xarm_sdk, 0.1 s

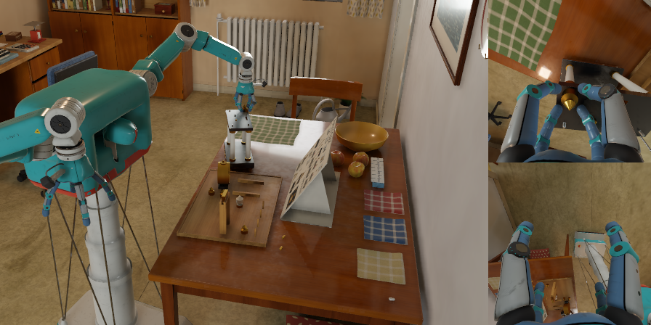R 360 -483 1209, -1 0 -100, -76 65 1, 126, tips 0 -73 123, 72 0 123, 0 72 123, -72 0 123. L 260 733 968, -1 0 -100, 99 -14 -1, 38, tips 0 26 123, 25 0 123, 0 -25 123, -26 0 123. Base. Camera 1064 -1227 1847, -33 81 -48, 92 39 2
right.set_servo_cartesian([359.6, -482.7, 1208.9, 179.6, -0.2, -130.3])
right.set_gripper_position(850)
right.move_thumb(0.0, -72.6, 123.2)
right.move_index(72.4, 0.0, 123.3)
right.move_middle(0.0, 72.4, 123.3)
right.move_ring(-72.4, 0.0, 123.3)
left.set_servo_cartesian([260.0, 733.1, 967.8, -179.4, 0.1, 82.2])
left.set_gripper_position(254)
left.move_thumb(0.0, 25.7, 123.4)
left.move_index(25.4, 0.0, 122.9)
left.move_middle(0.0, -25.4, 123.2)
left.move_ring(-25.5, 0.0, 122.9)
base.move(0.0, 0.0, 0.0)

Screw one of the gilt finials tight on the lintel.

right.set_servo_cartesian([359.6, -482.5, 1208.9, 179.6, -0.2, -130.3])
left.set_servo_cartesian([260.1, 734.1, 967.7, -179.3, -0.4, 111.2])
left.set_gripper_position(260)
left.move_thumb(0.0, 25.8, 123.4)
left.move_index(25.5, 0.0, 122.9)
left.move_middle(0.0, -25.5, 123.2)
left.move_ring(-25.7, 0.0, 122.9)
